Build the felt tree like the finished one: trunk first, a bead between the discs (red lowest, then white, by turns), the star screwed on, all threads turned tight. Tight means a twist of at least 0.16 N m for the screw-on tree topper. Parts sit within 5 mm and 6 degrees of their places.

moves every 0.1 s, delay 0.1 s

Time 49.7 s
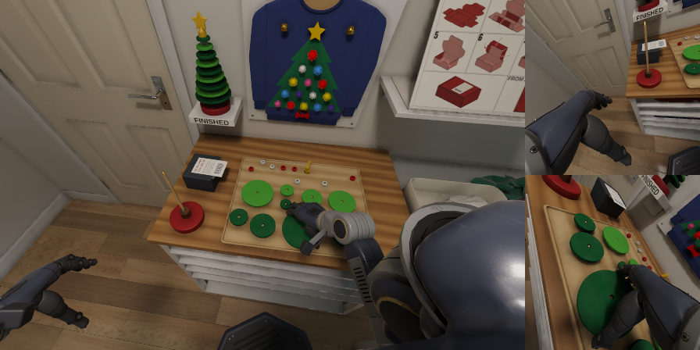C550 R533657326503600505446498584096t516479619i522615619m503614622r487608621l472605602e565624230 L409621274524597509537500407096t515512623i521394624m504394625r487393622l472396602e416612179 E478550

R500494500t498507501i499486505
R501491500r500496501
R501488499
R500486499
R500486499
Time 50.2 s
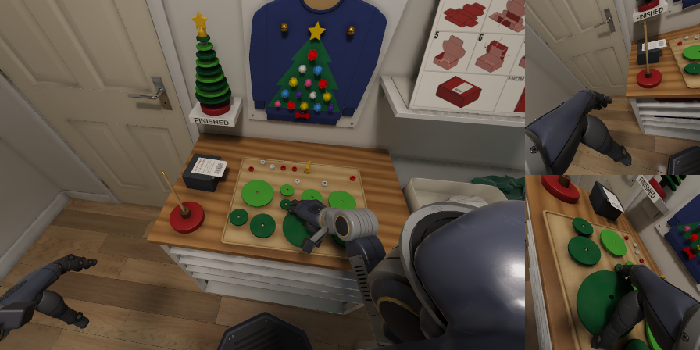C550 R533653326503600505446497584096t516479618i522614620m504613622r487606622l472605602e564625231 L409621274524597509537500407096t515512623i521394624m504394625r487393622l472396602e416612179 E478550

R501487500t496507502r501498501
R501492500
hold
hold
R498487500
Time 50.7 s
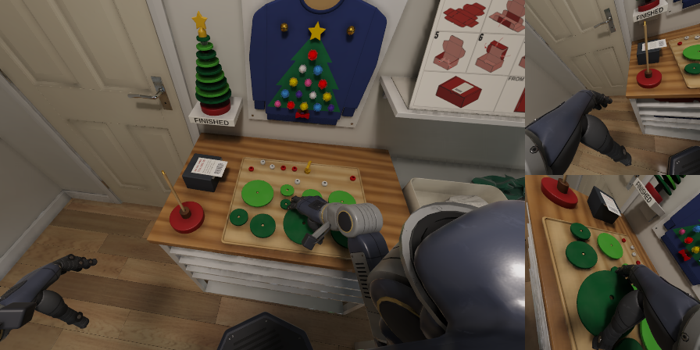C550 R533649326503600505446498584096t515479618i522614620m504613622r488607622l472605602e562626233 L409621274524597509537500407096t515512623i521394624m504394625r487393622l472396602e416612179 E478550

R493474501
R483464504499501501500
R473460506498501503500t499506502
R465463508498501504500
R459468510497502505500
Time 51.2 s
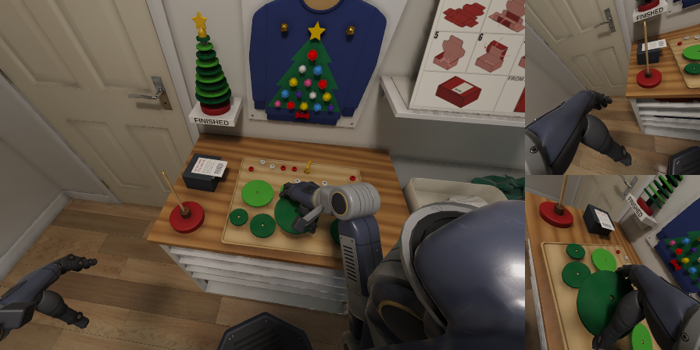C550 R521630329499600503447497585096t515478618i522614620m504613622r488607622l472605602e548633253 L409621274524597509537500407096t515512623i521394624m504394625r487393622l472396602e416612179 E478550

R455472510497502506500
R454473510497502506500
R455474510497502506500i498487505m501494501
R455474510497502506500
R455474510497501506500
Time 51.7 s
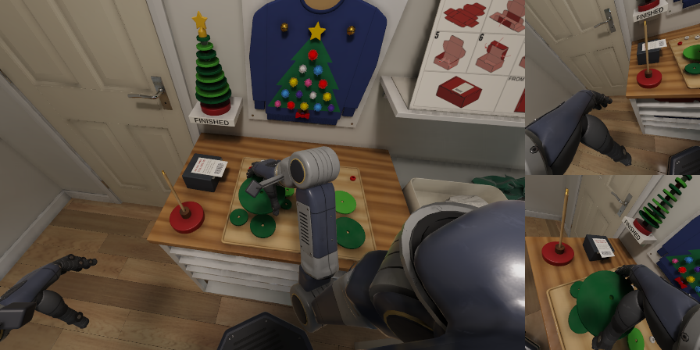C550 R498617334489599497451497587096t515478618i522614620m504613622r488607622l472605602e530631271 L410621274524597509537500407096t515512623i521394624m504394625r487393622l472396602e417612178 E478550

R455474510498501506500
R455474510498502506500e464480518
R455474510498502506500e465479515
R454478510498502505500e470479512
R455482510499501504500
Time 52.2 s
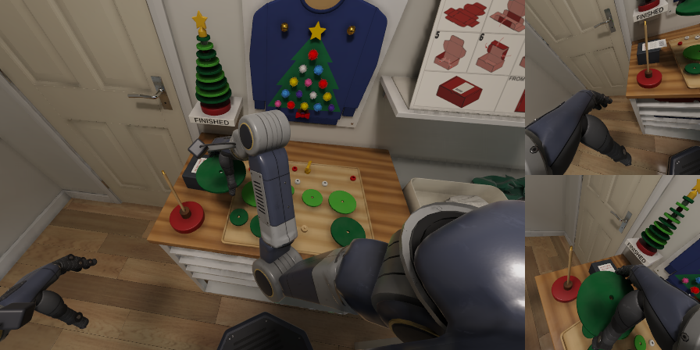C550 R472603340479597493454497589096t515478618i522614620m504613622r488607622l472605602e510621283 L410621274524597509537500407096t515512623i521394624m504394625r487393622l472396602e417612178 E478550

R463488508
R474493506
R487497503500500501500
hold
hold
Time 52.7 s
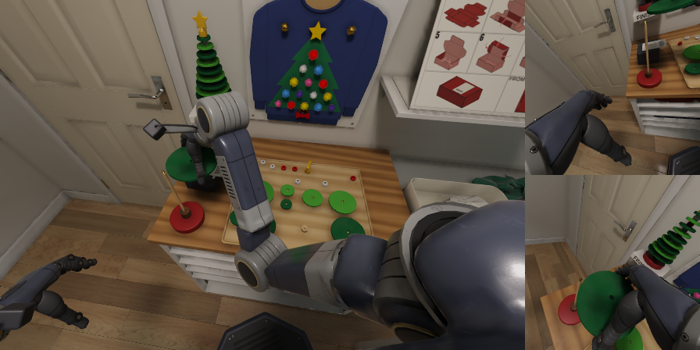C550 R456598343476597492455497589096t515478618i522614620m504613622r488607622l472605602e501613286 L410621274524597509537500407096t515512623i521394624m504394625r487393622l472396602e417612178 E478550

hold
Rt499506502i498486505
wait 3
R503499499
hold
hold
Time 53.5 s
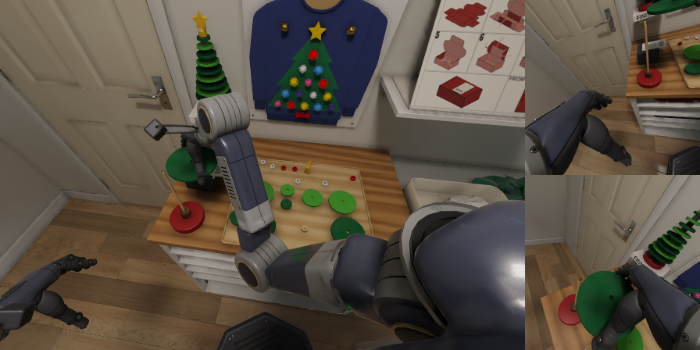C550 R456598343476597492455496589096t515478617i521614620m504612622r488606622l472605602e501614286 L410621274524597509537500407096t515512623i521394624m504394625r487393622l472396602e417612178 E478550

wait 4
Rm502494501r500498500
hold
R496499498
R485500495
R477500493
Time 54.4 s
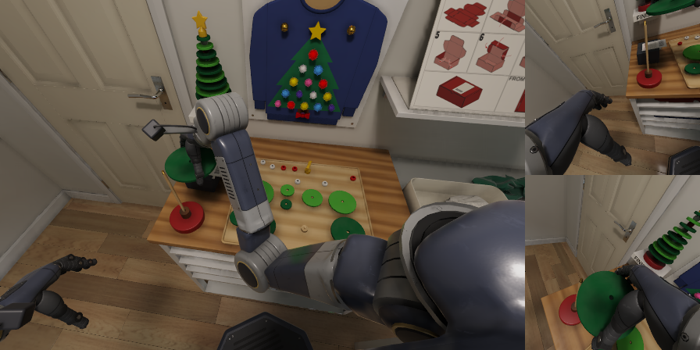C550 R454599343476597492455497589096t515478617i521614620m504612622r488606622l472605602e501614286 L410621274524597509537500407096t515512623i521394624m504394625r487393622l472396602e417612178 E478550

R474499492
R474499492
R474500493
R479501493
R488502496
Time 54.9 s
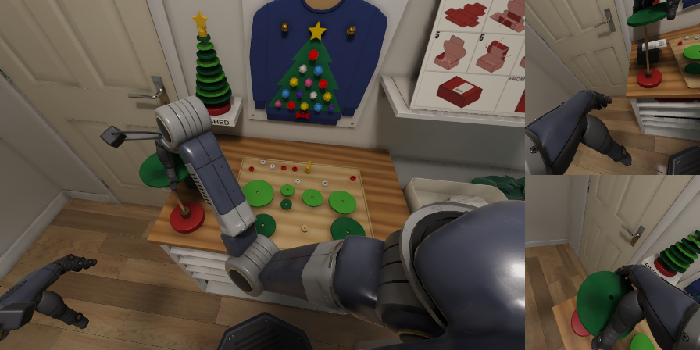C550 R439599339476597492455497589096t515478617i521614620m504612622r488606622l472605602e496611284 L410621274524597509537500407096t515512623i521394624m504394625r487393622l472396602e417612178 E478550

R496503498
R500505499
R502505499
hold
hold
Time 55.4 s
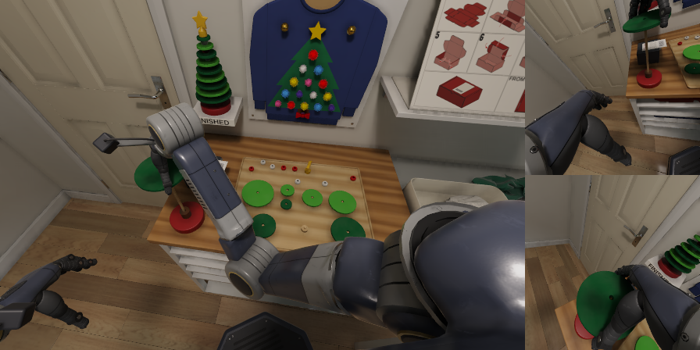C550 R437601338476597492455496589096t515478617i521614620m504612622r488606622l472605602e497612283 L410621274524597509537500407096t515512623i521394624m504394625r487393622l472396602e417612178 E478550

R501500500
hold
hold
R502502500
R502504499
R502506499
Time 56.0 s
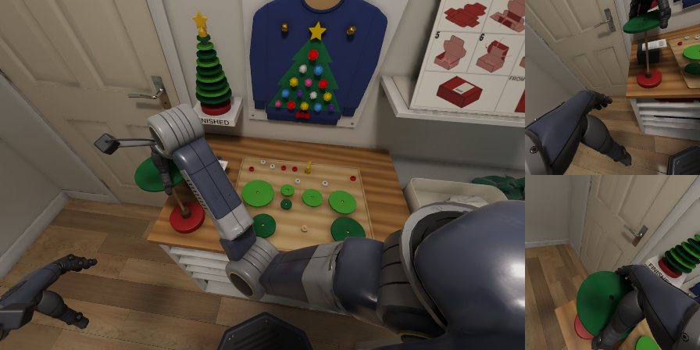C550 R437602338476597492455496589096t515478617i521614620m504612622r488606622l472605602e497612283 L410621274524597509537500407096t515512623i521394624m504394625r487393622l472396602e417612178 E478550

R501505499
hold
hold
hold
R502510500
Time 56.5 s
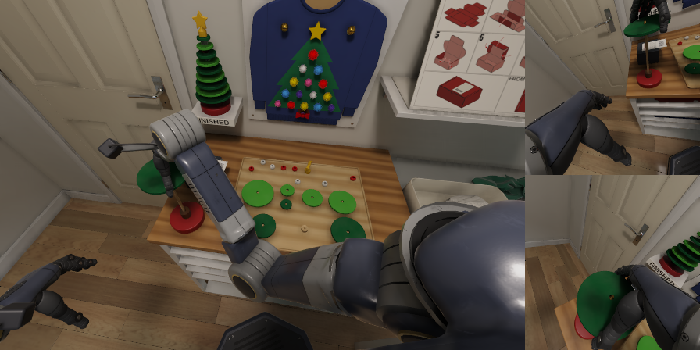C550 R437604338476597492455496589096t515478617i521614620m504612622r487606622l472605602e498613282 L410621274524597509537500407096t515512623i521394624m504394625r487393622l472396602e417612178 E478550

R502521500
R501531499
R501538499
R501541500
R501541499
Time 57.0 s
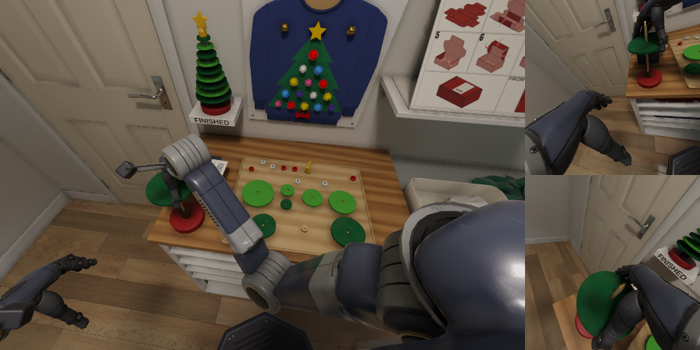C550 R437620338476597492455497589096t515478617i521614620m504612622r487606622l472605602e505619278 L410621274524597509537500407096t515512623i521394624m504394625r487393622l472396602e417612178 E478550

R502542499
R502542499
R501539500
R501536500
R501527499
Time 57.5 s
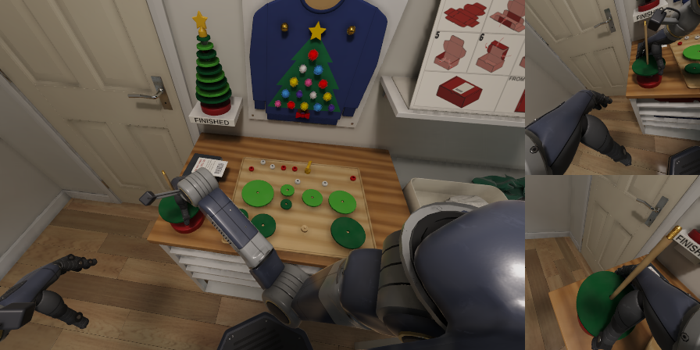C550 R437643338476597492455497589096t515478617i521614620m504612622r487606622l472605602e515626273 L410621274524597509537500407096t515512623i521394624m504394625r487393622l472396602e417612178 E478550

R501517499
R501507499
hold
hold
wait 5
Rt499504502i499493503m501497501r500499500
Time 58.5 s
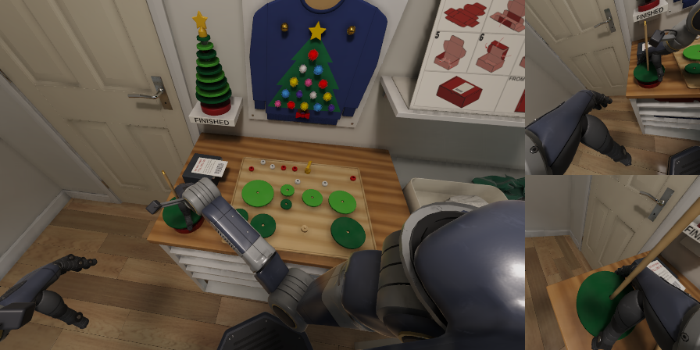C550 R437649338476597492455496589096t515478617i521614620m504612622r487606622l472605602e518628272 L410621274524597509537500407096t515512623i521394624m504394625r487393622l472396602e417612178 E478550

R501499500t500501500i500500501m500500501r500500501
Rt500499499i500501499m500502499r500502500l500502499
Rt502497498i500502498m500503497r500503499l500503498
Rt499496498i500503498m500503497r500504498l500504497
Rt498493496i500509493m500508494r500507495l500510492
Rt498491491i499511490m500511491r500515489l499515487
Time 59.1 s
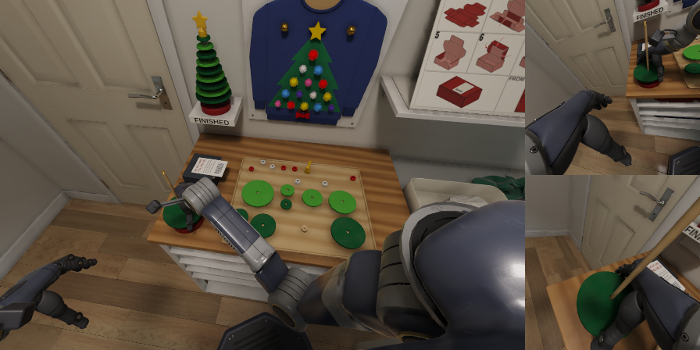C550 R437649338476597492455496589096t516473615i522618618m504616619r487610620l472607601e518628272 L410621274524597509537500407096t515512623i521394624m504394625r487393622l472396602e417612178 E478550

R501499499t500494495i499508493l498513489
Ri500503497
Rr500506496l499504496
Ri500499500
hold
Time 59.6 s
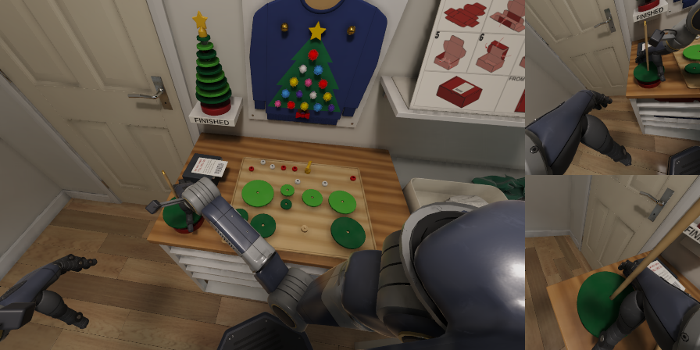C550 R437649338476597492455496589096t515466610i521626610m504627611r487627608l470622587e518628272 L410621274524597509537500407096t515512623i521394624m504394625r487393622l472396602e417612178 E478550

R501498500
R501497500
R501493500
R502488499
R502483499e492496500
R501480499
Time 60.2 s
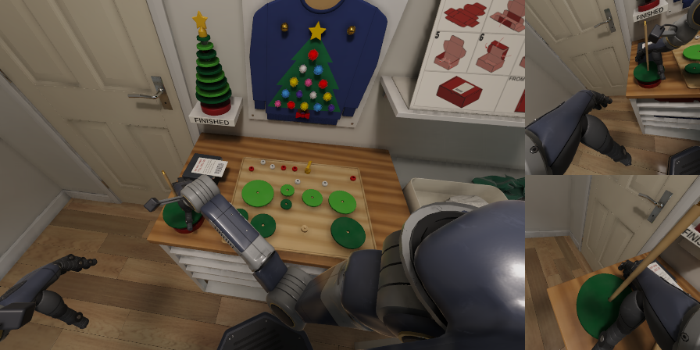C550 R437646338476597492455496589096t515466610i521626610m504627611r487627608l470622587e517627272 L410621274524597509537500407096t515512623i521394624m504394625r487393622l472396602e417612178 E478550

R501484499
R501493500
R501498500
hold
hold
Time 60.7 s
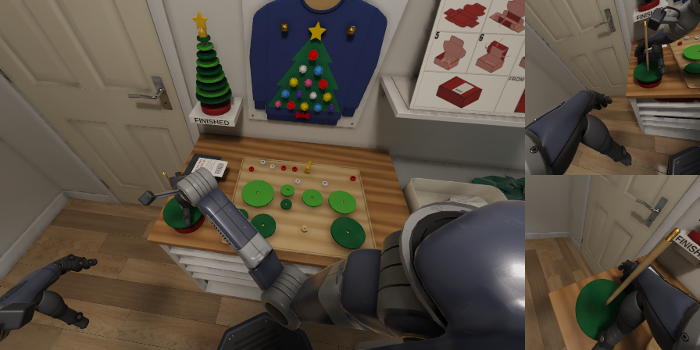C550 R437640338476597492455496589096t515466610i521626610m504627611r487627608l470622587e515626272 L410621274524597509537500407096t515512623i521394624m504394625r487393622l472396602e417612178 E478550

Rt500501500i500499501m500499501
Rt500505504i498495506m500485505r500492504l500499501
Rt500512509i496487510m500443499r500459508l501479515
Rt499517511i495482511m501428478r501422484l505442515
Rt501516509i496484508m503439459r502426462l508422486
Rt503510505m501471465r505458453l507441458
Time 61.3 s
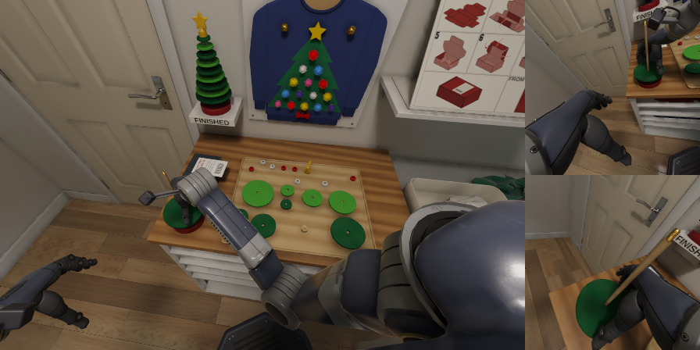C550 R437640338476597492455496589091t515480619i517612621m505561602r486564607l472581606e515626272 L410621274524597509537500407096t515512623i521394624m504394625r487393622l472396602e417612178 E478550

Rt501505502m500491483r502489471l505475459
Rt499502501i500499501m501498495l501498480
Rr500500496l500501495
Rl501500498
Rl501500498
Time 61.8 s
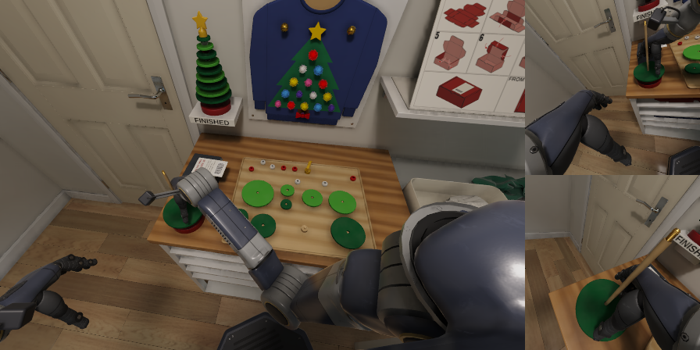C550 R437640338476597492455496589072t515488623i515606624m506544575r490541567l478539561e515626272 L410621274524597509537500407096t515512623i521394624m504394625r487393622l472396602e417612178 E478550

R507496502t500513502i500492502
R516490507t500516502i500488502
R527485515t500514501i500488501
R537482522t500509500i500488500
R542484529499501501500t500509499i500489499
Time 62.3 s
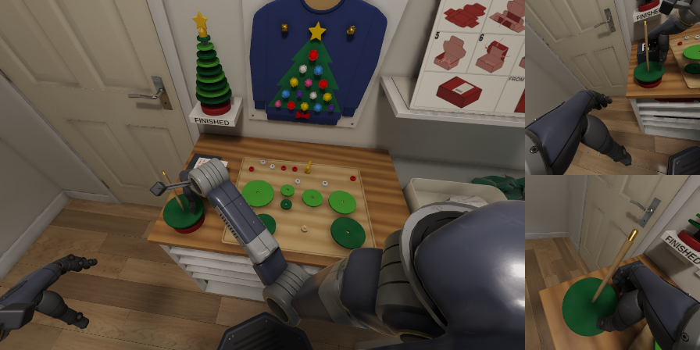C550 R446636343476597492455496589050t515503625i516593626m507544575r490540566l479539560e516626274 L410621274524597509537500407096t515512623i521394624m504394625r487393622l472396602e417612178 E478550

R542489534498502502500t500510500i500489500
R540495538498502503500t500511500i500488500
R538501540498502503500t500511500i500487500
R537504541497502504500t500509500i500495500
R536504542497502504500t500502500i500495500
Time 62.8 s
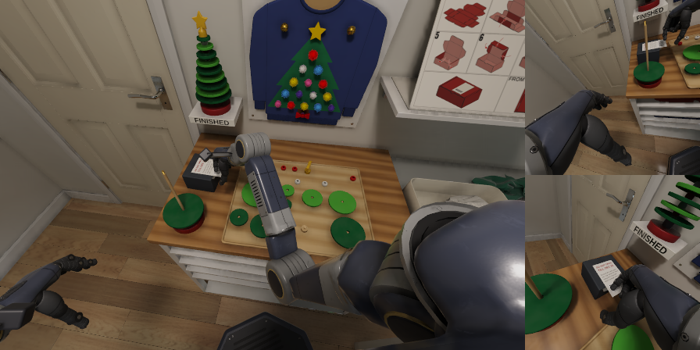C550 R469633366470595488458498591023t515520625i516573625m507544575r490540566l479539560e517624285 L410621274524597509537500407096t515512623i521394624m504394625r487393622l472396602e417612178 E478550

R536507541497503504500t500503500
R536512540498503504500t500502499i500495499m500500499
R533520537498502503500t501512498i501488498m500500497r500500498l500500498
R528530532499501502500t500501500i499500500m499500500r500499500l499500500e505492518
R521533524500501501500m500500501r500500501l500500501
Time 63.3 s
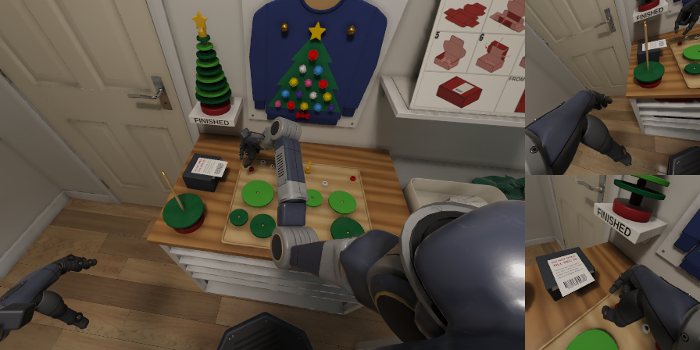C550 R485640385464592485461500592012t516527624i516565624m507544573r490540565l479539559e519619296 L410621274524597509537500407096t515512623i521394624m504394625r487393622l472396602e417612178 E478550

R513528514r500500501l500500501
R506518506
R502508501i500501500
hold
hold
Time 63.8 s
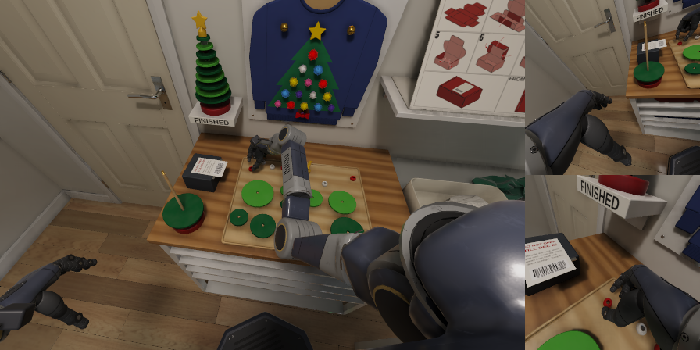C550 R490651391464592485462500592019t515523625i515570625m507544574r490540566l478539560e521618300 L410621274524597509537500407096t515512623i521394624m504394625r487393622l472396602e417612178 E478550

hold
hold
R501505500
R501512500
R501514500
R501511500
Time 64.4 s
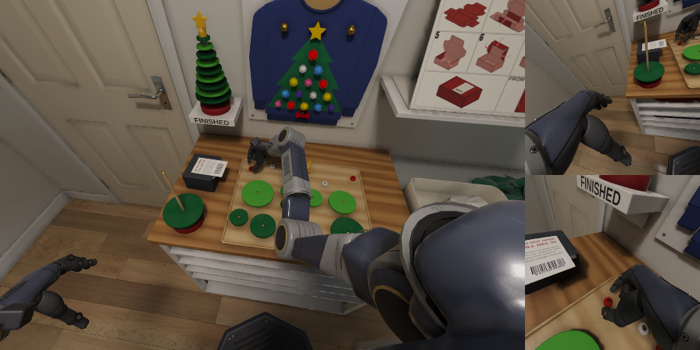C550 R490654391464592485462500592019t515523625i515571625m507544574r490540566l478539560e521618299 L410621274524597509537500407096t515512623i521394624m504394625r487393622l472396602e417612178 E478550

R501506500
hold
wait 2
R500500499t500506500i500496500
R500501499
Ri500496500
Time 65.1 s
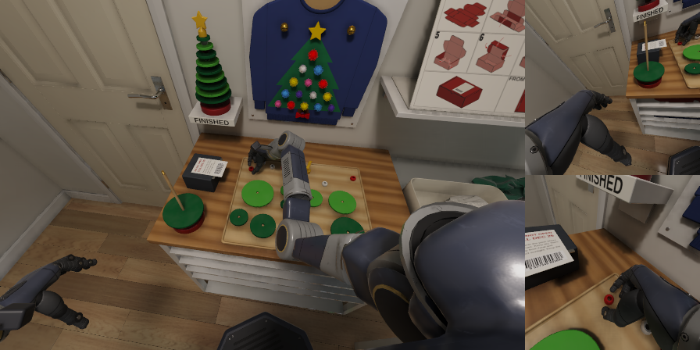C550 R490657392464592485462500592018t515524625i515570625m507544574r490540566l478539560e522618299 L410621274524597509537500407096t515512623i521394624m504394625r487393622l472396602e417612178 E478550

Rt500505500i500495500
Rt500504500
Rt499504500i500495500
Rt499501500i500499500
Rt500505498i501495498m500500499r500500499l501500499
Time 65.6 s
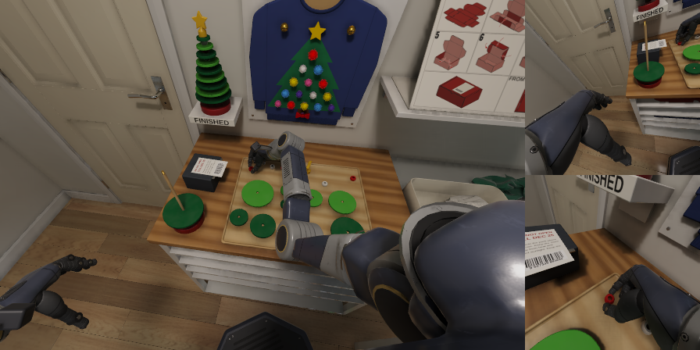C550 R490657392464592485462500592008t516531625i515564626m507544574r490540566l478539560e522618299 L410621274524597509537500407096t515512623i521394624m504394625r487393622l472396602e417612178 E478550

Rt500508498i501493498m500500497r500500497l501500497
R501499499
R501495499m500500497r500500497l501500497
R500488499t500504499i500496499m500500497r500500497l500500498
R498474497m500500497
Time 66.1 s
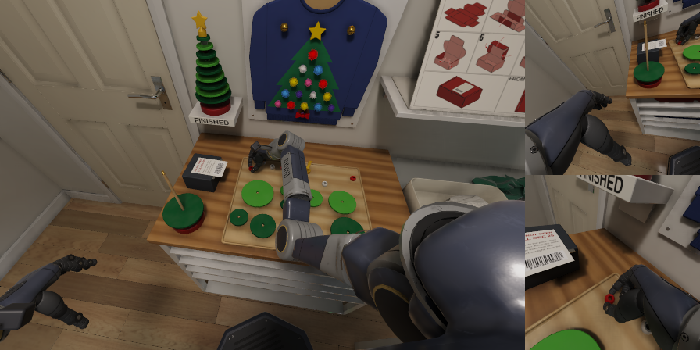C550 R490657391464592485462500592007t515532625i515563625m507544572r490540563l479539557e522618299 L410621274524597509537500407096t515512623i521394624m504394625r487393622l472396602e417612178 E478550

R496461494m500500497r500501498l500501499
R492454489
R487453483
R482457477500499500500
R478462473500498500500t501506499i501495499
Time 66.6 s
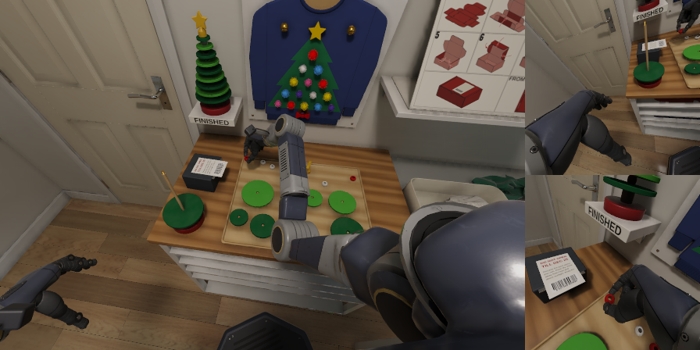C550 R486637387464592486462500593007t515531625i515563625m507544568r490541560l479540555e519617299 L410621274524597509537500407096t515512623i521394624m504394625r487393622l472396602e417612178 E478550

R475466470499498500500t501507498i501494498m500500499l500500499
R474468468499497500500i501493498m500500498r500501498e485498492
R474469468t501508498i501492498l500501498
R474469468500498500500m500500498
R474469468500498500500r499501499
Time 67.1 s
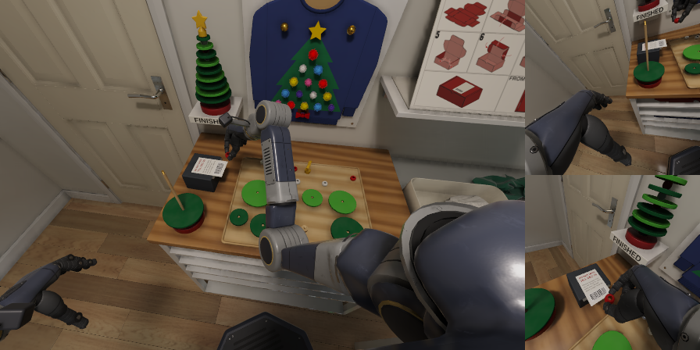C550 R472617371465592484459500591007t516532624i515563625m507544566r490542559l479540554e512617294 L410621274524597509537500407096t515512623i521394624m504394625r487393622l472396602e417612178 E478550

R474469467499497501500
R474469467
R473470468500498500500
R472475466
R473480466500499500500
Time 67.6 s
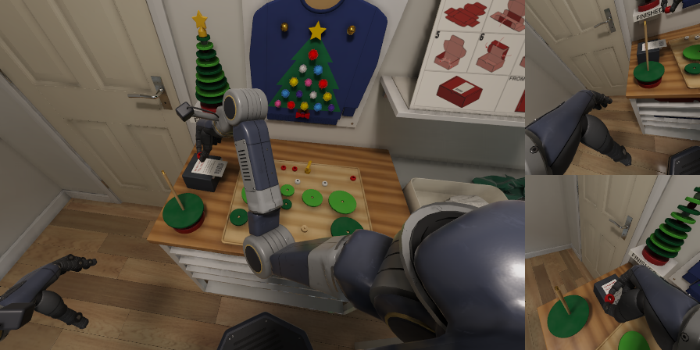C550 R457601353465592483455500590007t516532624i515563625m507544565r490542558l478541553e504613292 L410621274524597509537500407096t515512623i521394624m504394625r487393622l472396602e417611178 E478550

R478487472t500507498i501493498
R485493480t500506498i501494498
R493497489t500505499i501495499
Rm499500502r500499501l500499501
Rt500505499r500499502
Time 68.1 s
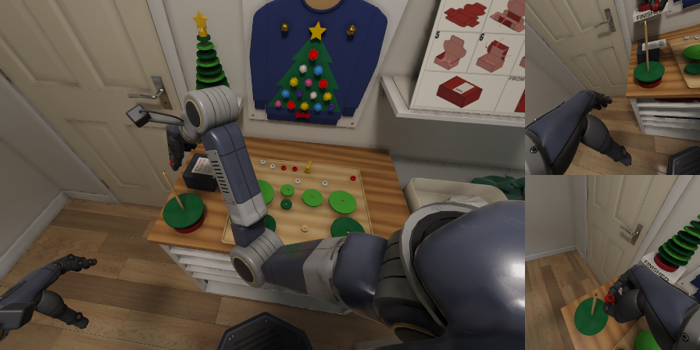C550 R446594340465592483455500589007t516532624i515563625m507544565r490542558l478541553e499611288 L410621274524597509537500407096t515512623i521394624m504394625r487393622l472396602e417612179 E478550

hold
Rm500500501l501500501
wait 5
R501500499
hold
hold
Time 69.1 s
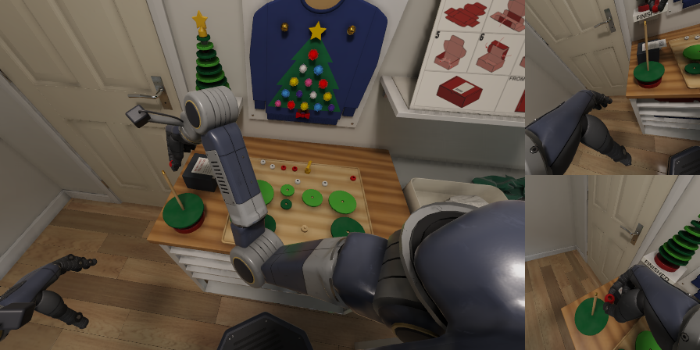C550 R446595340465592482455500589007t515532625i516564626m506544567r490541560l479540554e499611288 L410621274524597509537500407096t515512623i521394624m504394625r487393622l472396602e417612178 E478550

R502500500
hold
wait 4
R487500496
R476501493
R481502493
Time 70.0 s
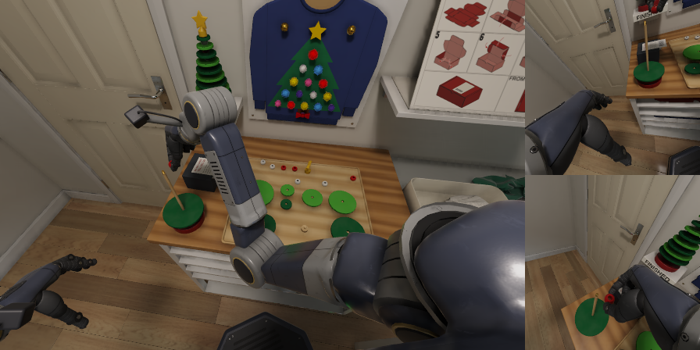C550 R443595339465592482455500589007t515532625i516564626m506544567r490541560l479540554e498611287 L410621274524597509537500407096t515512623i521394624m504394625r487393622l472396602e416612178 E478550

R491503496
R499507499
R502510500
R502510500
R501508499t501505499i500495499m500500501
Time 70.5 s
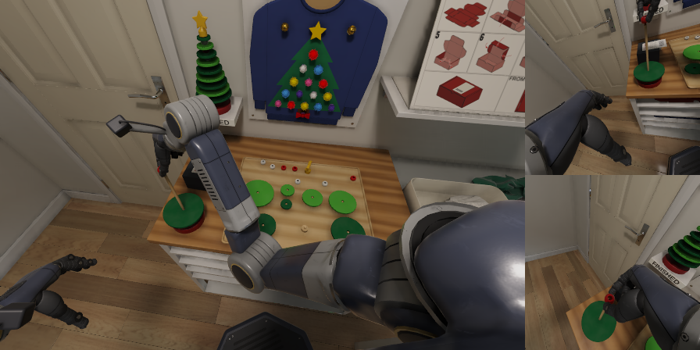C550 R438598338465592482455500589007t515532625i516564626m506544567r490541560l479540554e498612285 L410621274524597509537500407096t515512623i521394624m504394625r487393622l472396602e417612178 E478550

hold
hold
hold
R502509500
R502520500
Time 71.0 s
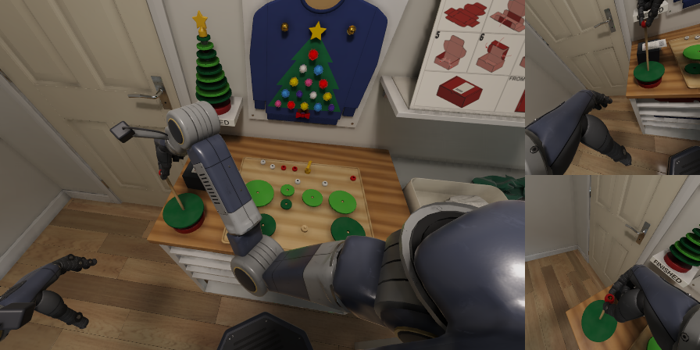C550 R438601338465592482455500589007t516532625i515564626m506544568r490541560l479540554e499613284 L410621274524597509537500407096t515512623i521394624m504394625r487393622l472396602e417612178 E478550

R501530499e513514487
R501536499
R502540499
R502541500
R501540500
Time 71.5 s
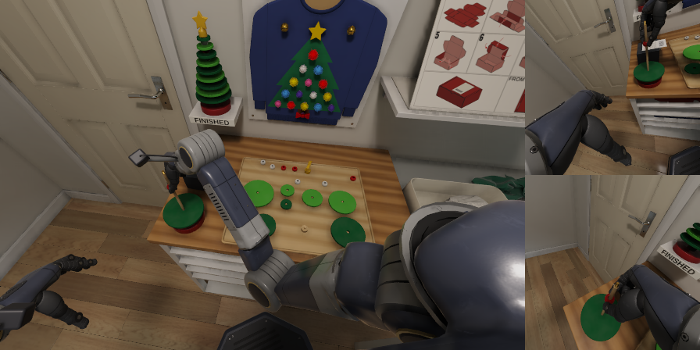C550 R438618338465592482454500589007t516532625i515564626m506544568r490541560l479540554e507621278 L410621274524597509537500407096t515512623i521394624m504394625r487393622l472396602e417612178 E478550

R501540499
R501538499
R501534499
R501525500
R502516500
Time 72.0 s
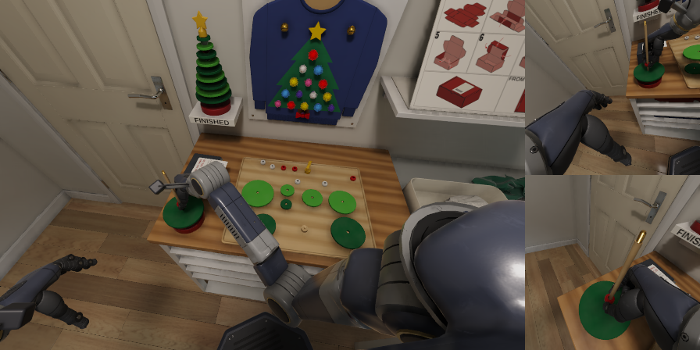C550 R438639338465592482455500589007t516532625i515564626m506544568r490541560l479540554e517627273 L410621274524597509537500407096t515512623i521394624m504394625r487393622l472396602e417612178 E478550

R502508499
hold
hold
hold
R501499500t500502499i500497499
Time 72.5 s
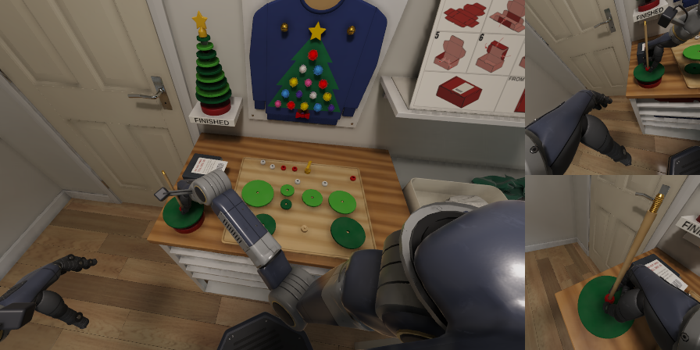C550 R438644338465592483455500589007t516532625i515564626m506544568r490541560l479540554e519628272 L410621274524597509537500407096t515512623i521394624m504394625r487393622l472396602e417612178 E478550

R501498500t500501500i500500501
R502497500t500499500i500502500
R504495501t500497500i500503500
R514490506t500496500i500503499
R525485512t500491500i500507500m500500502r500500502l500500501
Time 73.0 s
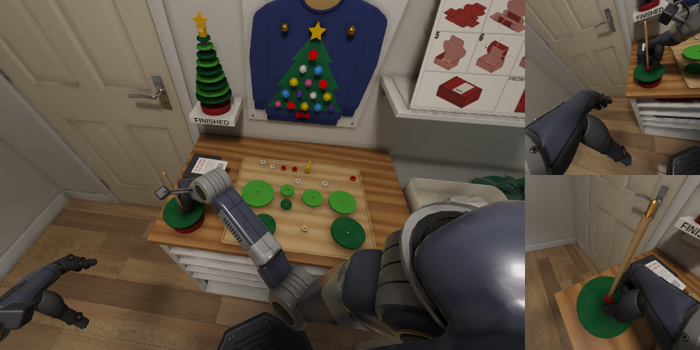C550 R439643338465592482455500589010t516530625i515566626m506544568r490541560l479540554e519628272 L410621274524597509537500407096t515512623i521394624m504394625r487393622l472396602e417612178 E478550

R536483516t500485500i500514500m500499503r500499503l500500502
R543484519500499500500t500479500i500520500m500499504r500499504l500500503
R547488519502499497500t499475499i500524499m500500504l500500502
R547493518503500494500t500476499i500525498r500500502l500500502
R548497517504501493500t499480498i500518498r500500502
